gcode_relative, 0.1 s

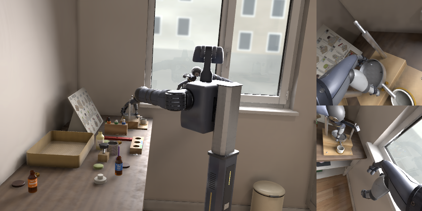R 470 -291 241, 0 0 -100, 100 0 0, 57, tips 15 11 124, 24 83 125, 6 83 125, -10 40 66, -21 39 59. L 722 -18 81, 0 1 -100, -94 -34 -1, 96, tips 15 4 125, 21 -110 121, 4 -109 124, -12 -103 122, -28 -105 101. Base. Camera -1038 1459 682, 69 -69 -22, -70 -72 6

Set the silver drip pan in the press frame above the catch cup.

T1 G91 G1 X0.0 Y0.0 Z0.0 A0.0 B0.0 C0.0 S57.1
T2 G91 G1 X0.1 Y0.3 Z0.3 A0.0 B0.0 C0.0 S83.1
T2 M100 (thumb) 0.0 7.7 0.4
T2 M100 (index) 0.6 -4.5 -1.1
T2 M100 (middle) -0.5 -3.4 -0.2
